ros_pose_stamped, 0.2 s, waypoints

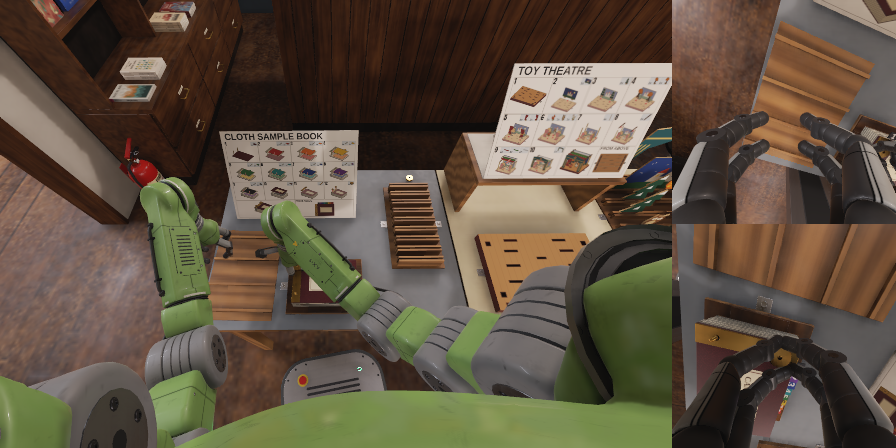R 429 49 875, 0 0 -100, 99 11 0, 0, tips 20 -7 148, 18 3 146, -18 11 148, -18 2 143. L 473 262 947, 1 0 -100, 15 -99 0, 34, tips 18 25 147, 18 -25 147, -18 -25 147, -18 25 146. Base. Head -10 60. Camera 99 -10 1659, 49 -9 -87, -17 -98 0
right_pose: {position: {x: 0.4287, y: 0.0494, z: 0.8748}, orientation: {x: 0.665, y: 0.747, z: -0.001, w: 0.001}}
right_gripper: {position: 0.0000}
right_thumb: {thumb_x: 0.0195, thumb_y: -0.0066, thumb_z: 0.1476}
right_index: {index_x: 0.0184, index_y: 0.0032, index_z: 0.1456}
right_middle: {middle_x: -0.0184, middle_y: 0.0113, middle_z: 0.1481}
right_ring: {ring_x: -0.0184, ring_y: 0.0022, ring_z: 0.1434}
left_pose: {position: {x: 0.4732, y: 0.2622, z: 0.9474}, orientation: {x: -0.997, y: -0.073, z: -0.004, w: 0.001}}
left_gripper: {position: 0.0338}
left_thumb: {thumb_x: 0.0183, thumb_y: 0.0249, thumb_z: 0.1468}
left_index: {index_x: 0.0184, index_y: -0.0249, index_z: 0.1467}
left_middle: {middle_x: -0.0184, middle_y: -0.0247, middle_z: 0.1466}
left_ring: {ring_x: -0.0184, ring_y: 0.0252, ring_z: 0.1465}
base: {forward: 0.0000, left: 0.0000, turn_left: 0.000}
head: {pan: -0.175, tilt: 1.046}

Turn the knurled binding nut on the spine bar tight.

right_pose: {position: {x: 0.4265, y: 0.0497, z: 0.8730}, orientation: {x: 0.651, y: 0.759, z: -0.002, w: 0.001}}
right_gripper: {position: 0.0044}
right_thumb: {thumb_x: 0.0185, thumb_y: -0.0165, thumb_z: 0.1453}
right_index: {index_x: 0.0184, index_y: 0.0146, index_z: 0.1447}
right_middle: {middle_x: -0.0184, middle_y: 0.0150, middle_z: 0.1450}
right_ring: {ring_x: -0.0184, ring_y: -0.0147, ring_z: 0.1442}
left_pose: {position: {x: 0.4731, y: 0.2628, z: 0.9474}, orientation: {x: -0.998, y: -0.068, z: -0.005, w: 0.002}}
left_gripper: {position: 0.0343}
left_thumb: {thumb_x: 0.0183, thumb_y: 0.0250, thumb_z: 0.1470}
left_index: {index_x: 0.0184, index_y: -0.0253, index_z: 0.1469}
left_middle: {middle_x: -0.0184, middle_y: -0.0251, middle_z: 0.1467}
left_ring: {ring_x: -0.0184, ring_y: 0.0250, ring_z: 0.1469}
base: {forward: 0.0003, left: -0.0006, turn_left: 0.001}
head: {pan: -0.174, tilt: 1.042}
